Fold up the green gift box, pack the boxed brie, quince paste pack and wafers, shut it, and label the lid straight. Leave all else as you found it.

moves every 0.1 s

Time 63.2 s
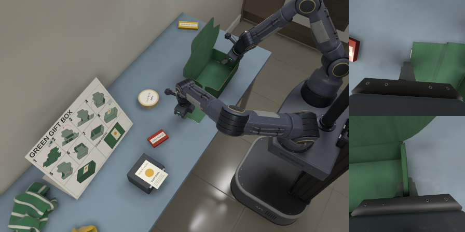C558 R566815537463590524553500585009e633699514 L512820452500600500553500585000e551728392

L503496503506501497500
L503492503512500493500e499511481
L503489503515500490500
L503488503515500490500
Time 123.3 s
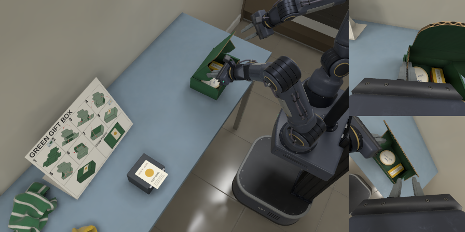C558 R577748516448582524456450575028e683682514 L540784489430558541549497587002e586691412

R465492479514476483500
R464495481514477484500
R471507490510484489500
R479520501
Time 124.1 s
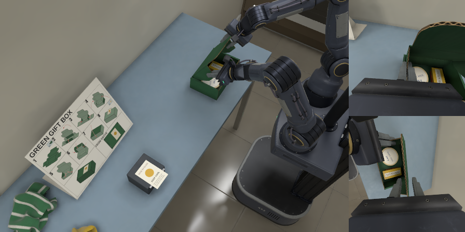C558 R557757511459588525425452546028e656686512 L540784489430558541549497587002e586691412

hold
R501499499500500501494
hold
R501499499500500500494
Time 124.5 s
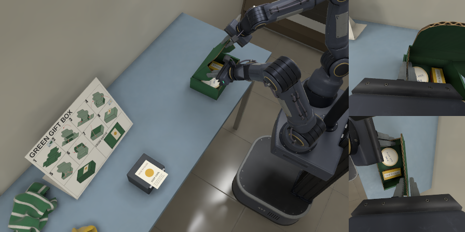C558 R557758511458587525426451546015e656686512 L540784489430558541549497587002e586691412

hold
R501499500500500500497
hold
R501499500500500500497
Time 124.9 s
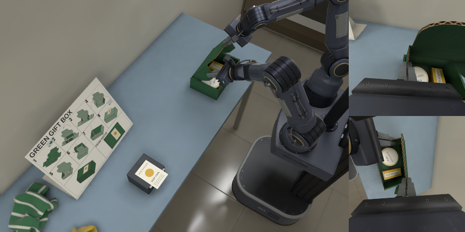C558 R557758511459588525426452546003e656686512 L540784489430558541549497587002e586691412

hold
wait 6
L500501499500500499520
hold
hold
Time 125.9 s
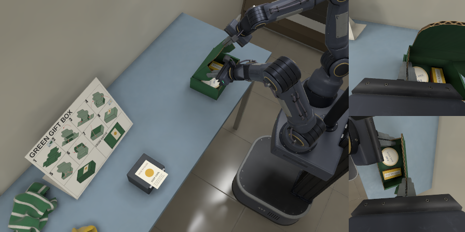C558 R557758511459588525425452546002e656686512 L540784489430558542550497587004e586691412

hold
L501499500
R502500500
L505495498500500500503
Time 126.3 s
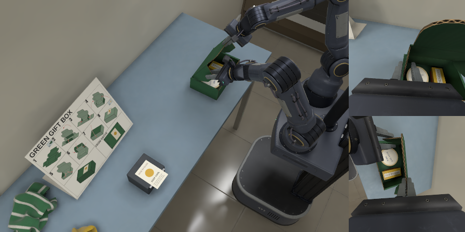C558 R557757511459587525426451546002e656686512 L540784488431559541549497587025e586691412

L514488493
L517481484500499500493
L506478473
R502500500501500502500 L493479468498499498492
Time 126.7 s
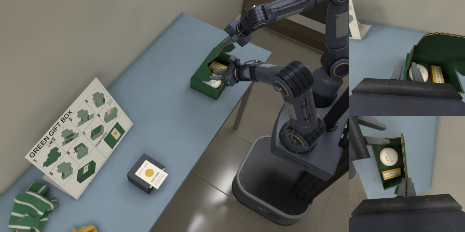C558 R557757512459587525426451546002e656686512 L544777482430559541549497587025e593687404

R503502499504500506500 L484482476495500493500
R504503498506500510500 L482484488493501490492
R504503498507500511500 L483485497492501488492e498502489
R504503498506500509500 L485486501491501486496e488506494
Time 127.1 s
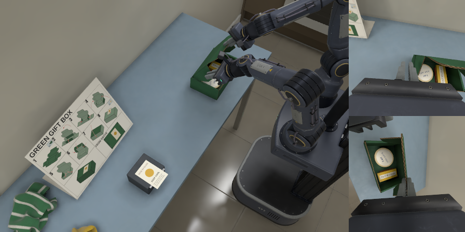C558 R558758511447578532433438541002e660684510 L536770476440573534549499587006e598685395

R504503499505500508500 L488487504490502485500e481508499
R504503499506500509500 L489487507489503484497
R504504499508500512500 L488488511487503480500
R504505498509500514500 L488489518486502477500
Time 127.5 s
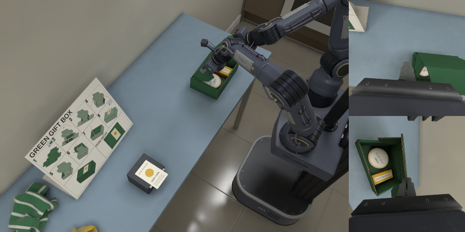C558 R560760510436566539444425535002e663683507 L530765479463590522551500586000e588690397

R504506498510500515500 L491495530487502479500
R504507498510500515500 L495502541489501483500
R504507499510501515500 L499509547491500485500
R503507499510501515500e481504485 L502513549491500486500
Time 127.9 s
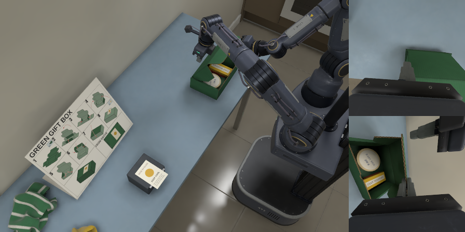C558 R561762509424544547462410523002e661682502 L528766496489599508552499585000e573702419

R503507499510501515500e475506484 L506517548492500488500
R503507499510500515500 L512521547494500490500
R502507499510500515500 L518525541497499495500
R501507499510500516500 L523529536
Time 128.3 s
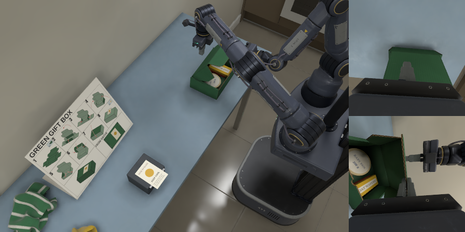C558 R562765509417523551481403512002e650685496 L533775513501600500552499585000e570719445

R501507499510501515500 L522525527500500501500
R500507500509501515500 L518520518
R500507500510501515500 L514513506
R499507500510500515500 L511507498
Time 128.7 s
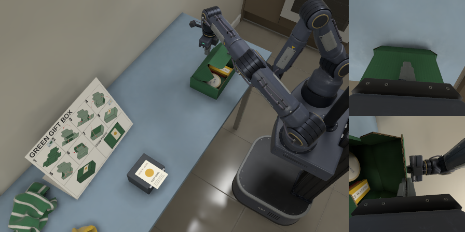C558 R562768509415493552506400496002e632695488 L541784521500600500552500585000e573722450

R499507501509500515500e461535480 L506502496
R499506500508500514500e467534478
R500504500505500508500e481522485
R500501500502501503500
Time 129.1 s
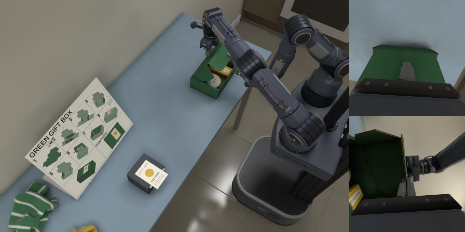C558 R562770509417474550522403487002e620707480 L542785521500600500552500585000e572720449

hold
hold
R501500500500500500514
hold
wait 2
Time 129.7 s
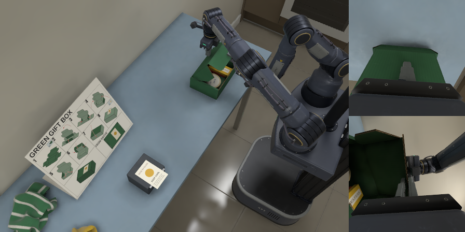C558 R562770509417474550522403487015e619708480 L542785521500600500552500585000e572720449

hold
hold
R501501499500501500503
R500506500e495507495
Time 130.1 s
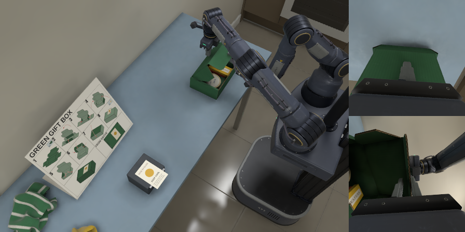C558 R562771509418474550522403487020e619708480 L542785521500600500552500585000e572720449

R498511501500500500506e492511492 L502500499
R497513501499500498500
R498511501498500496503
R498512501496500494500
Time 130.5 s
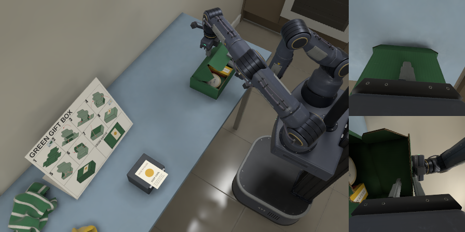C558 R561775509417477551520403488031e617711478 L542785521500600500552500585000e572720448

R498512501495500492500
R497511501494500490500 L502500499
R497510502493499488500
R497509502492499487500 L502500499
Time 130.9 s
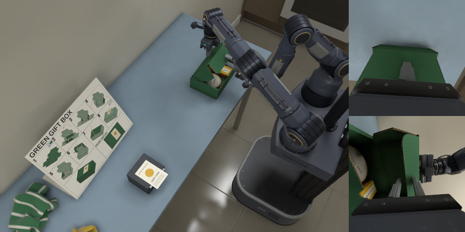C558 R560779510415492552507400496031e620707481 L542785521500600500552500585000e572720448

R496508502492500487500 L503501498
R496507503491500486500
R496506503491500485497 L503501498
R497504502491500485500 L503501498
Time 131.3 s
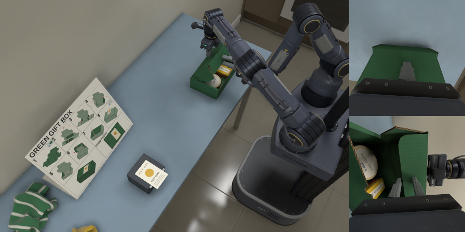C558 R558783511416515551487401508031e628698488 L542785520500600500552500585000e572719448

R498502501491500486492 L504502498
R502502499491500486491 L505503497
R506502497492500487492 L506504496
R508503496493500488492 L507505495
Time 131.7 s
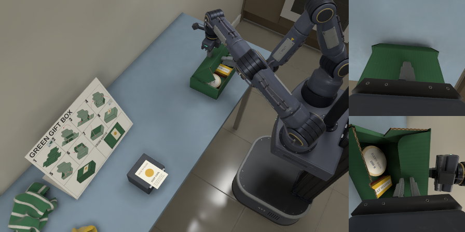C558 R559784511421537548468407519015e638691493 L543786520499600501552500585000e572718447

R509504495494500491493 L508506495e496501495
R509506495496501495500 L508507495
R509507495498501498497 L508508495
R508509495e493503494 L508509496
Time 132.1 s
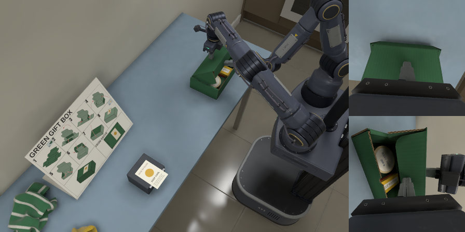C558 R562786509425547546460412525000e641689494 L545788518500600500552500585000e571718444

R509513495e489505493 L507509496
R509515495 L507510496
R508515496 L507510496
R507514496 L506509497
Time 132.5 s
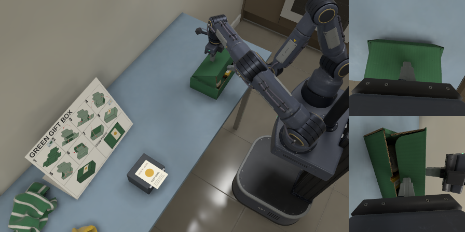C558 R566793506425548546460412525000e637692491 L548791517500600500552500585000e571717443

R506512497 L505509498
R504509498 L504507498
R502506499 L503506499
R501502500
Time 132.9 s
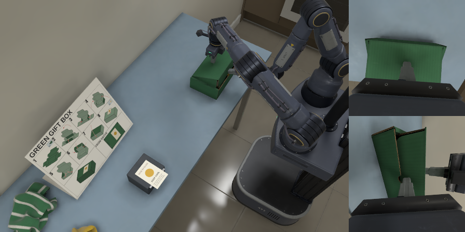C558 R568797505425548546460412525000e633695490 L548793516500600500552500585000e571717443

hold
hold
R507495498 L502506500
R514491497499502500500 L503509501
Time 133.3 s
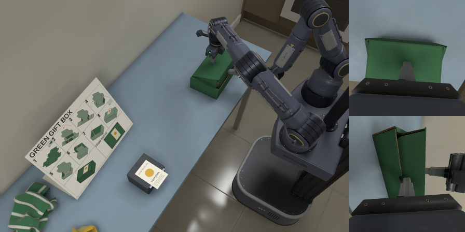C558 R569797505425548546460412525000e633694490 L549793516500600500552500585000e571717443

R521487506493509499500 L503512501
R525487517487517497500 L503512500
R527485525482522495500 L503513500
R526486528481524495500 L502512500
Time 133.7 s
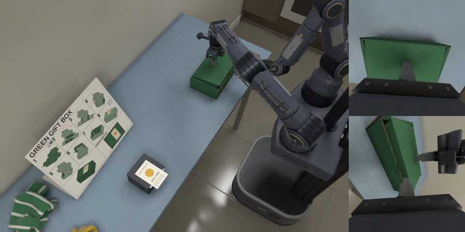C558 R578791510437558552464419547000e646687495 L549798516500600500552500585000e570718444

R521486531479525495500 L502511500
R514487532479524495500 L501509500
R508487533480524496500 L501506500
R506488535481524495500 L501505500
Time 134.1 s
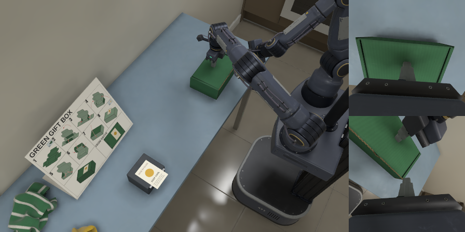C558 R585786524460577550482440578000e660683506 L550800516500600500552500585000e570719444

R505489536480524495500
R504489536480524495500
R504490531483521496500
R503491524486516497500
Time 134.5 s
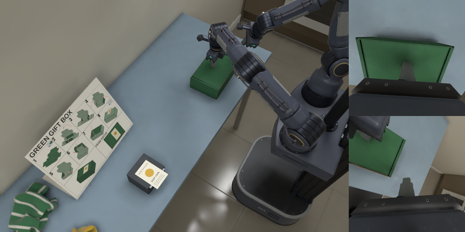C558 R586781539480591536508464593000e663685515 L550800516500600500552500585000e570719444

R502494513492510498500
R501498505497504499500
hold
hold
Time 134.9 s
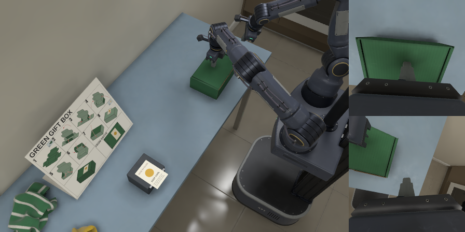C558 R586780542485594531515471595000e663686517 L550800516500600500552500585000e570719444

hold
hold
hold
R500500499
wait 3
L500490498
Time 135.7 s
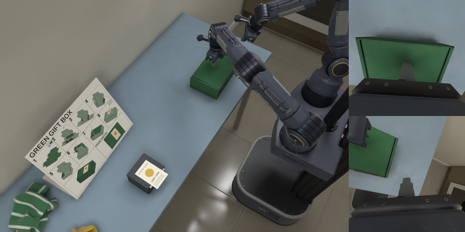C558 R586780542485594531515471595000e663686517 L550800516500600500552500585000e570719444

L498476494502499500507
L490472480510495500500
L483478465519490501510
L478485455523487501500
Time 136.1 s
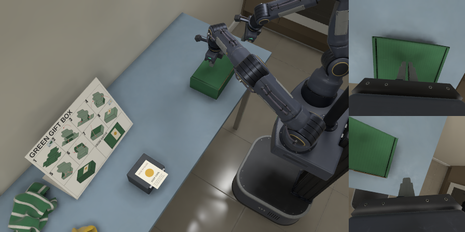C558 R586780542485594531515471595000e663686517 L546792509499599513546489588010e569710430

L477488454524486501504e499478424
L477490455523487501500
L477491455523487501504
L477492455523487501500
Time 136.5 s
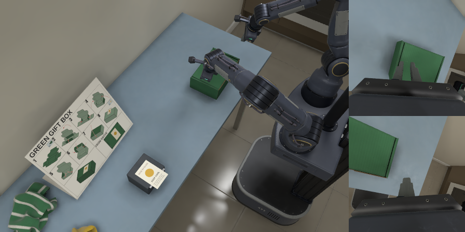C558 R586780542485594531515471595000e663686517 L536787490491589545529459586018e571702399

L476493454523487501500
L477495455523487501500
L477497456523487501500e507518442
L477498457522487501500e505528442
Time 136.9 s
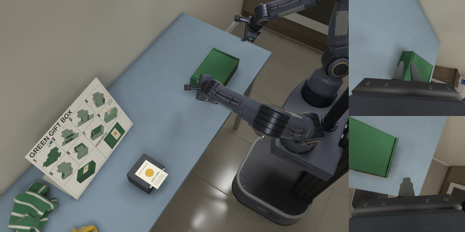C558 R586780542485594531515471595000e663686517 L526785471479569569515432572018e576705374

L477500456522487501503e503541436
L476500454523487501500e504560429
L475500453524487501504
L474500452525486501500
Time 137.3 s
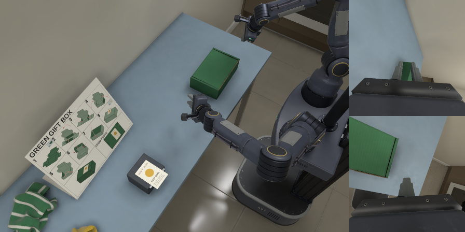C558 R586780542485594531515471595000e663686517 L516785453464544582504413549022e579727346

L474499450526486502500
L474499451526486502500
L474500451525486502500
L479501460521488501500
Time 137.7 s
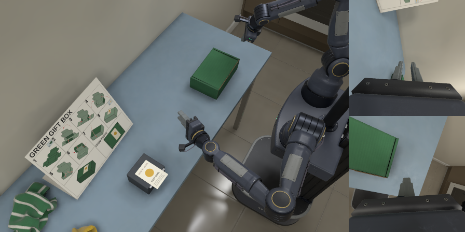C558 R586780542485594531515471595000e663686517 L505785431446513583500401515022e591765328

L486500472515491501500
L493499485509495501500
L498500494
hold
